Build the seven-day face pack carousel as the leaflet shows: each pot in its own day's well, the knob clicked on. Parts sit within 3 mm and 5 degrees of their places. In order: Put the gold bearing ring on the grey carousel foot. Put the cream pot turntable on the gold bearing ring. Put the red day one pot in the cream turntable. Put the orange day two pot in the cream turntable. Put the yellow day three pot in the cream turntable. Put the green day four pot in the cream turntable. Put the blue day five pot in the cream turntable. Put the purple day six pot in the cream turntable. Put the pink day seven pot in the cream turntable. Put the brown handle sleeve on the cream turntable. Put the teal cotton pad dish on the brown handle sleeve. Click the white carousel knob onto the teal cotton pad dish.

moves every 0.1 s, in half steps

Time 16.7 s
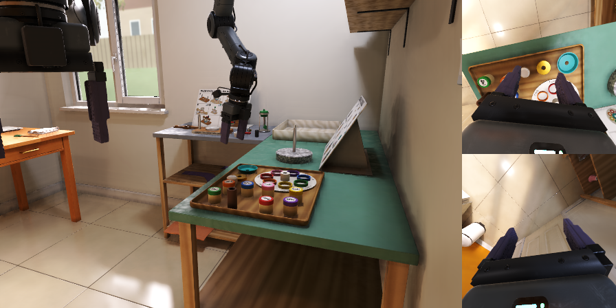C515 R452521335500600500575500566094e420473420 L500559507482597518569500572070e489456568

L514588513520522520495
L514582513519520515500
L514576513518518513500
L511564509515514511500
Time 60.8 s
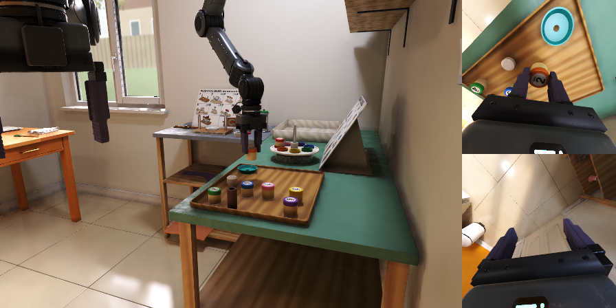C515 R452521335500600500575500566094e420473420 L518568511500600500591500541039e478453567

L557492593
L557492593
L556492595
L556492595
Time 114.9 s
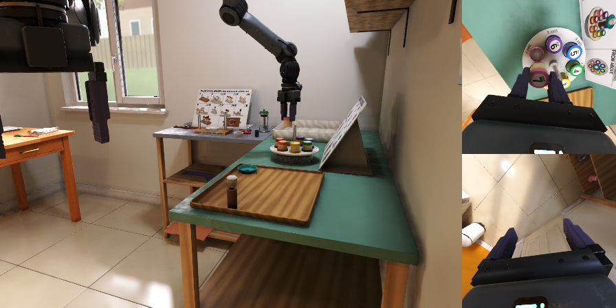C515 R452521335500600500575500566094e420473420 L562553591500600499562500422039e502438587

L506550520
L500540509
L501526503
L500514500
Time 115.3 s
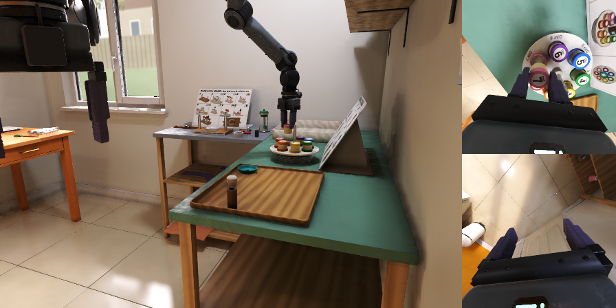C515 R452521335500600500575500566094e420473420 L563562594500600500563500422039e507442584

hold
hold
hold
hold
L499522502
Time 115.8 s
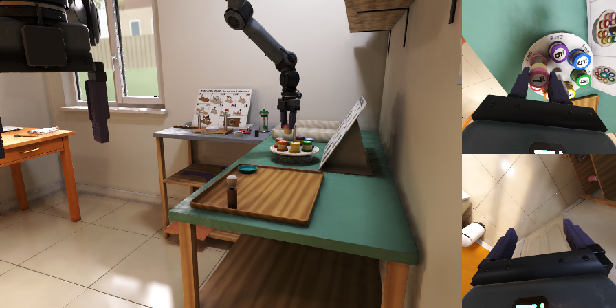C515 R452521335500600500575500566094e420473420 L562562594500600500563500422039e508443584

L499544502
L500550500
L500544500
L500536500
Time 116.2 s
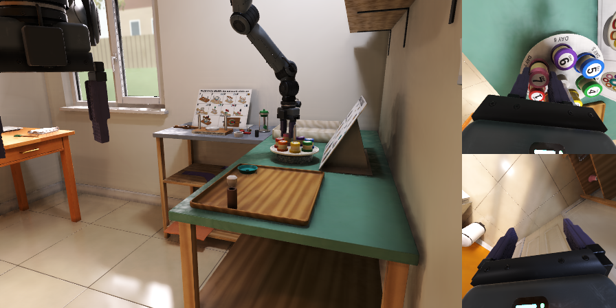C515 R452521335500600500575500566094e420473420 L562574594500600500563500422039e513448579

L500526500
L500512500
hold
hold
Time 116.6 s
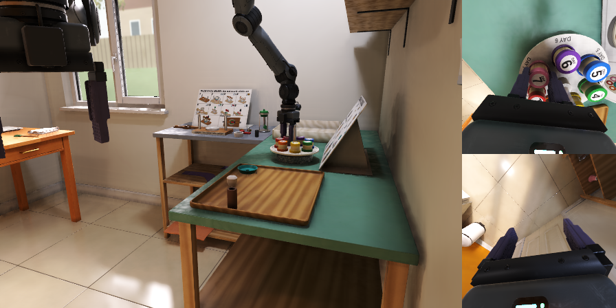C515 R452521335500600500575500566094e420473420 L562576594500600500563500422039e516450577

L500500500500502500510
hold
L500500500500500500500
hold
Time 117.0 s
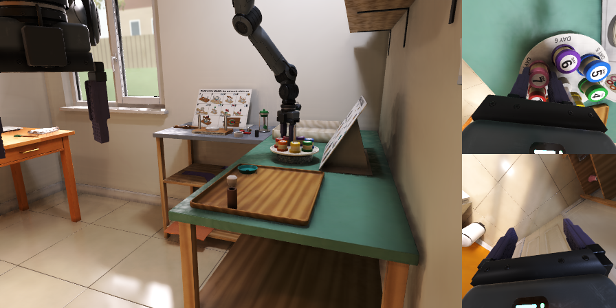C515 R452521335500600500575500566094e420473420 L562576594500600500562500422045e516450577

hold
hold
L500496500
L500476500
L497454497e464478526
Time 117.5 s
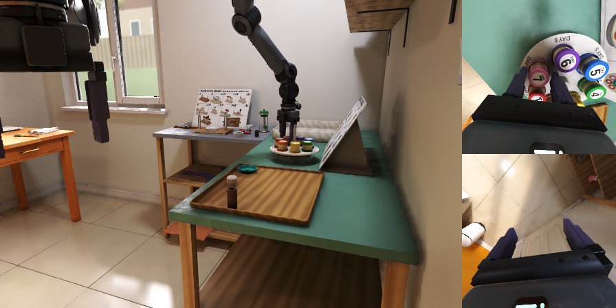C515 R452521335500600500575500566094e420473420 L562575594500600500562500422049e514448578

L481442483500504500500e442470531
L462442463500508500500e427466531
L444460444500512500500e423472520
L431480430499514502500e426480509
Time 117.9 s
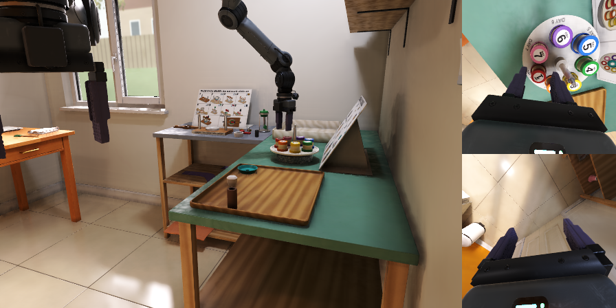C515 R452521335500600500575500566094e420473420 L555562587500600501558500418049e499442584

L423496422497516501500e430486500
L423502422498516499500e437490494
L427506419500518500500e445494491
L432508417500518500497e453496488
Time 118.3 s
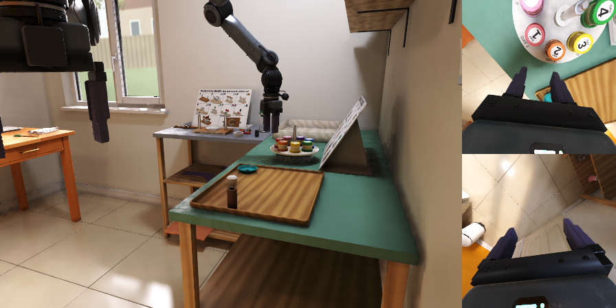C515 R452521335500600500575500566094e420473420 L539562569500600500547500412049e485439583

L436508412500516500500e460500487
L440508410500516500500e467504485
L448508407500518500500e475510482
L455506405500518500500e482512481
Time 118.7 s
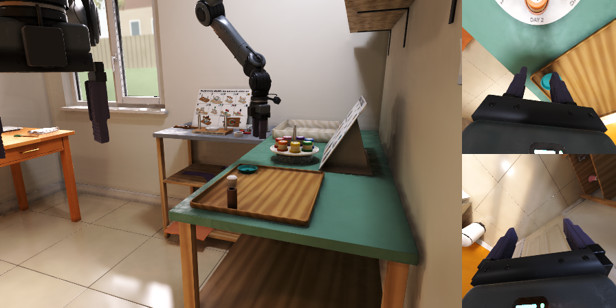C515 R452521335500600500575500566094e420473420 L526564550500600501535500406046e478440580

L462508400498518499500e490520478
L467508398498518499500
L471508397500518500500
L474508396500516500500
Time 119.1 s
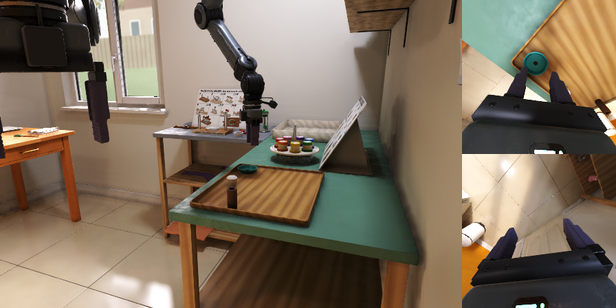C515 R452521335500600500575500566094e420473420 L519565530500600500523500403046e478446575

L475508395500516500500
L477506395500518500500e521542463
L478506396500518500500
L477508395500516500500
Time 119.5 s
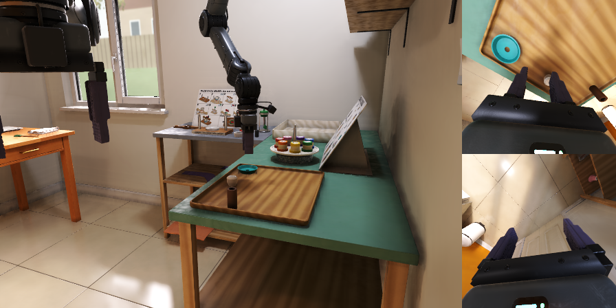C515 R452521335500600500575500566094e420473420 L513567504500600500509500400046e483455567

L477508395500518500500
L475506395500518500500
L477506395500516500500e527542433
L477508395499516502500
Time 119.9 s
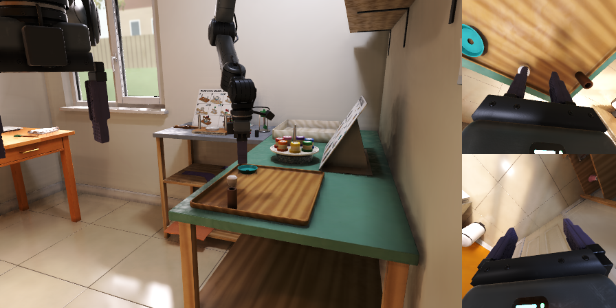C515 R452521335500600500575500566094e420473420 L508569481501600500496500400046e491465555

L475508395499518502500
L477510400500518500500
L481512410500514500500
L482512422500512500500
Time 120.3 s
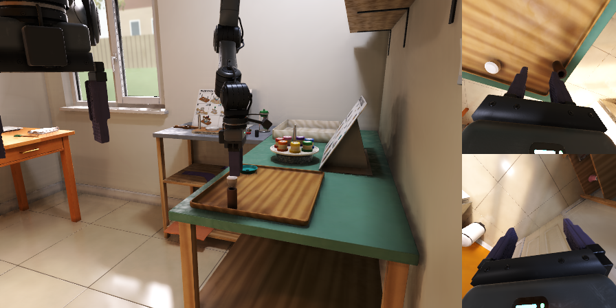C515 R452521335500600500575500566094e420473420 L503571459500600500483500401046e497472537

L486516439500510500500
L490518454500508500500
L493518473
L496514485497502501500e491502481
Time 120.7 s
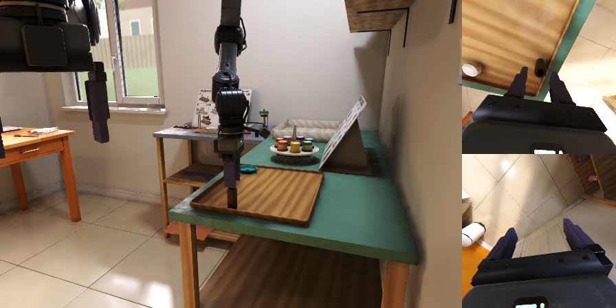C515 R452521335500600500575500566094e420473420 L501575448500600500477501403046e498474526

L498508495
hold
L502500501500500500500
hold
hold
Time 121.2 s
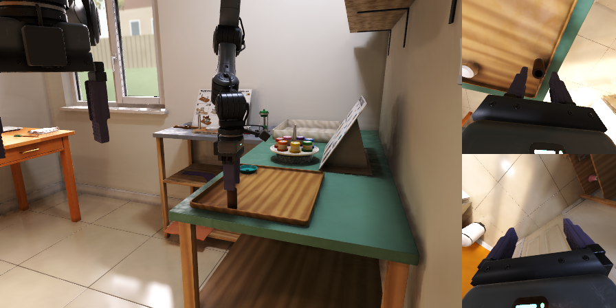C515 R452521335500600500575500566094e420473420 L500576448500600500477500403046e497474525

hold
L500502500
L499506502
L499510502
L500512500
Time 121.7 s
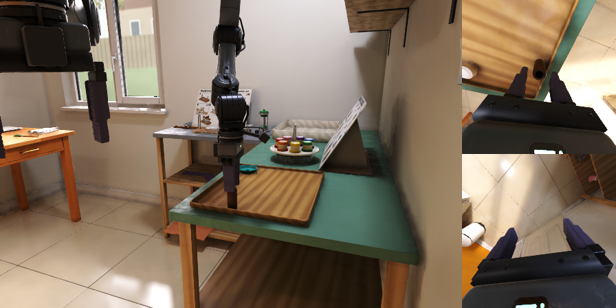C515 R452521335500600500575500566094e420473420 L500578448500600500477500403046e497474524

L500512500
L500510500
L500510500
L500510500
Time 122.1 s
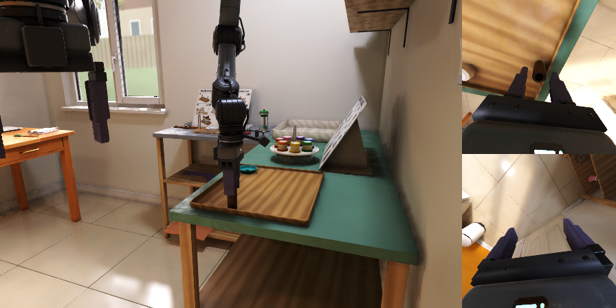C515 R452521335500600500575500566094e420473420 L500580448500600500477500403046e497474523

L500512500
L500512500
L500510500
L500510500
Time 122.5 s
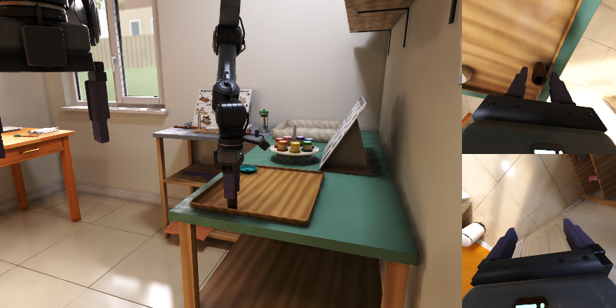C515 R452521335500600500575500566094e420473420 L500583448500600500477500403046e497474521

L500508500
hold
hold
L500500500500500500460
L500500500500500500460
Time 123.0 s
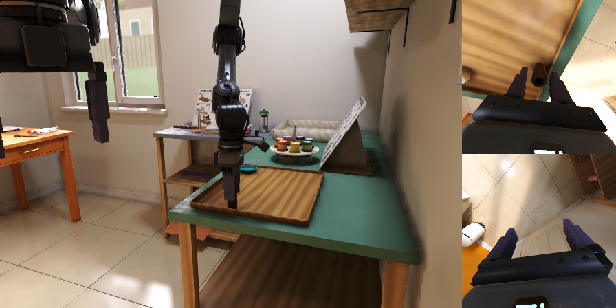C515 R452521335500600500575500566094e420473420 L500583448500600500477500403046e497474520

L500500500500500500460
hold
L500500500500500500466
hold
L500498500
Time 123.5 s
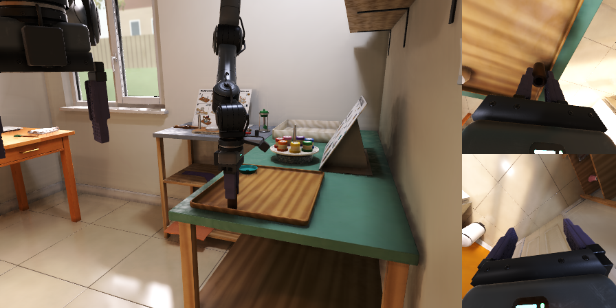C515 R452521335500600500575500566094e420473420 L500583448500600500477500403027e497474520

L500480500
L501456503
L513438521500504500500
L528430541500506500500e507490573
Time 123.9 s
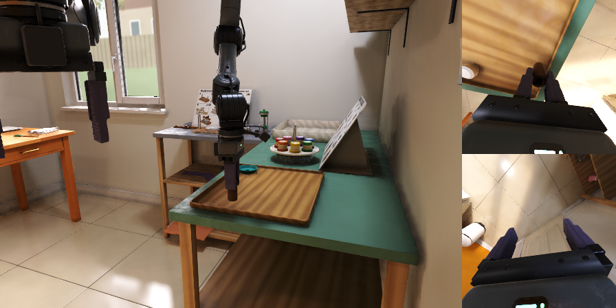C515 R452521335500600500575500566094e420473420 L501575449500600499476499403027e498474528

L542438563502508501500e506484584
L549452577502510501500e504480585
L557464584501512498500e498476582
L558472587500514500500
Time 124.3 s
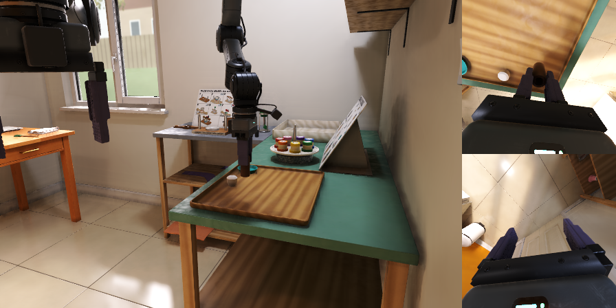C515 R452521335500600500575500566094e420473420 L511563465500600500469500405027e498469546

L557476589500514500500
L559478590500512500500
L558480587500512500500
L558480587500512500500e464472537
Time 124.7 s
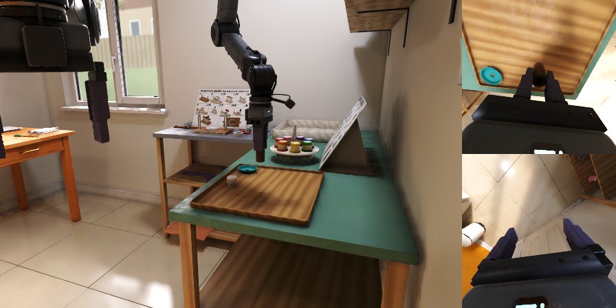C515 R452521335500600500575500566094e420473420 L524558484500600499459499409027e493463559

L558480587503514499500e460476526
L557480589503514499500e462480516
L558480587500512500500e472486509
L558480587500512500500e482492505
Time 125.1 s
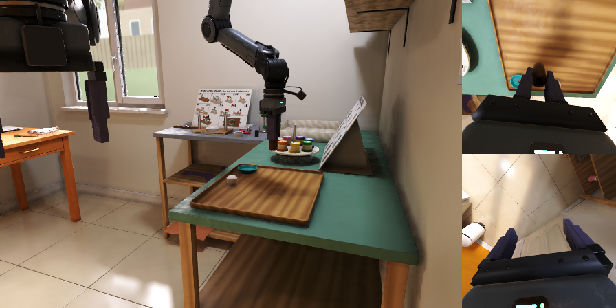C515 R452521335500600500575500566094e420473420 L537554504500600500450500413027e485458563

L558480587500512500500e492496503
L553480587500512500500e506496507
L551480591502512501500e517492516
L548480594502514501500e526488525
